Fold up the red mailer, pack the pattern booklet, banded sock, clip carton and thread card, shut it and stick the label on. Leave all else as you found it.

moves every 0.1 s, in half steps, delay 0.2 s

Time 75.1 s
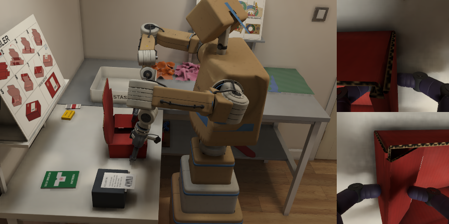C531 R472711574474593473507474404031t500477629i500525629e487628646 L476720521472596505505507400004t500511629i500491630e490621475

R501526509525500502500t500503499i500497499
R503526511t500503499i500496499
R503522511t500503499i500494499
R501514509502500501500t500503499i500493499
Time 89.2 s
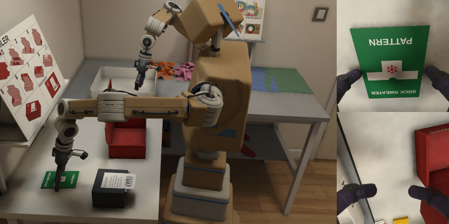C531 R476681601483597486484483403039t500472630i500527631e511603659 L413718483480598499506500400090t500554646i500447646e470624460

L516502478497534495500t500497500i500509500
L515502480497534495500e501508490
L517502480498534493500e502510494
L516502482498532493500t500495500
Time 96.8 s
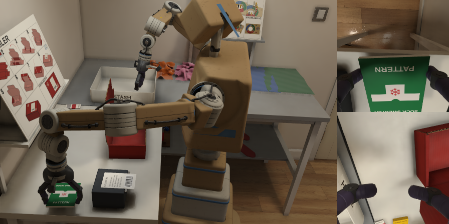C531 R476681601483598486484483403039t500472630i500527631e511603659 L427708445500600500400500493084t500553646i500452647e479621441

hold
hold
L505450504
L511406510500496500500
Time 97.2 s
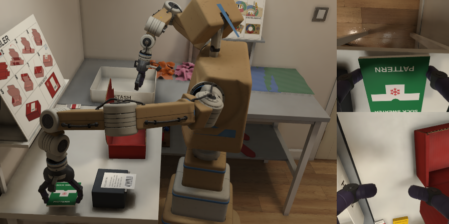C531 R476681601483598486484483403039t500472630i500527631e511603659 L427708446500600500400500493084t500553646i500452647e479621441

L539402530496486499500e520434496
L565430551495474496500e528434490
L584452565494466494500e527442494
L588468571492464493500e520454502
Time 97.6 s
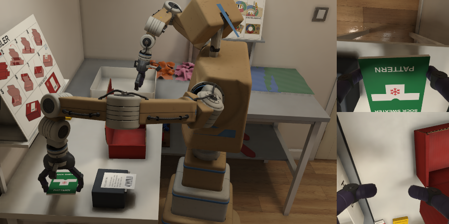C531 R476681601483598486484483403039t500472630i500527631e511603659 L432692450500600498401500486084t500553646i500452647e484609438

L591474574492462493500e513458513
L591474574492462493500e510456522
L593472575492462491500e507454530
L592474572492462491500e502464532
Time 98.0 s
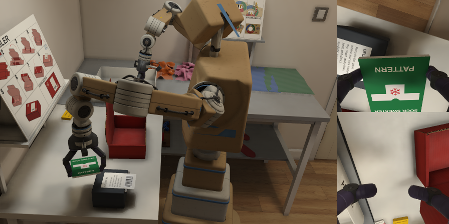C531 R476681601483598486484483403039t500472630i500527631e511603659 L449686464504600493408501461084t500553646i500452647e488599439

L594474573492460491500e499468534
L592474572494460494500e501464540
L589474574494462494500e500464544
L588476577494462492500e494474549
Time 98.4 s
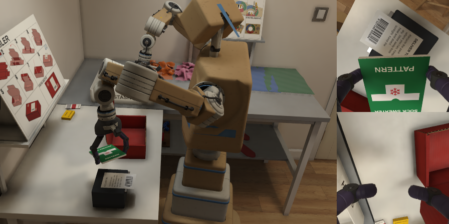C531 R476681601483598486484483403039t500472630i500527631e511603659 L468681479510599488422501437084t500553646i500452647e489591446

L572484587496464492500
L558494599499464496500
L538504607501466498500
L524508613504466501500
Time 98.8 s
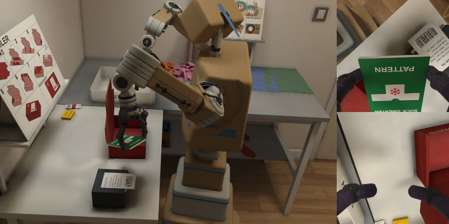C531 R476681601483598486484483403039t500472630i500527631e511603659 L484677496516598487442499419084t500553646i500452647e487587457

L518512619505466504500
L514514618505468504500
L502520610506466506500
L488526599507464511500
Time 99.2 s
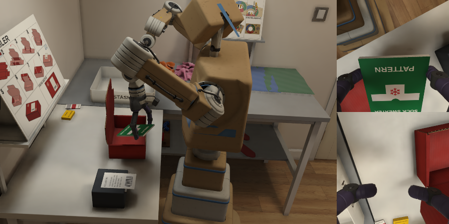C531 R476681601483598486484483403039t500472630i500527631e511603659 L488679516516598491460499408084t500553646i500452647e482588470

L474534584506464515500
L464538570504464518500
L461540561504466518500
L465542554503470516500
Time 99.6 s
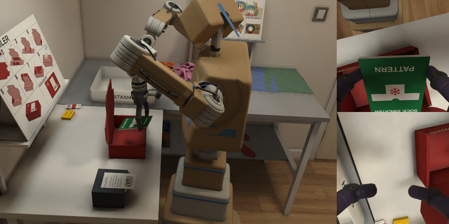C531 R476681602483597486484483403039t500472630i500527631e511603659 L486685537511599497484499401084t500553646i500452647e479594488

L477556537503480511500
L488566517502490507500e488544530
L497572503503496503500e486546518
L500570500e487546515
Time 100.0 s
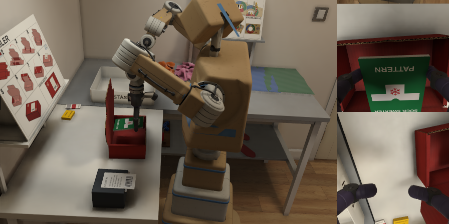C531 R476681602483597486484483403039t500472630i500527631e511603659 L479695548501600499504499400084t500553646i500452647e478601499

L503562499
L503554499
L503538499
L503524499
